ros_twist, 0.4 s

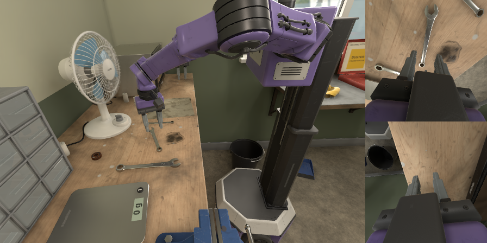R 487 -269 251, 0 0 -100, 98 18 0, 31. L 534 268 231, 0 0 -100, -89 -45 0, 42. Base. Camera 340 810 592, 13 -84 -53, -99 -11 -5

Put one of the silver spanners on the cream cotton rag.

right_twist: {linear: {x: 0.001, y: -0.001, z: -0.002}, angular: {x: 0.00, y: 0.00, z: 0.00}}
right_gripper: {position: 0.031}
left_twist: {linear: {x: 0.005, y: -0.004, z: -0.032}, angular: {x: 0.00, y: 0.00, z: 0.00}}
left_gripper: {position: 0.045}
cmd_vel: {linear: {x: 0.000, y: 0.000}, angular: {z: 0.000}}
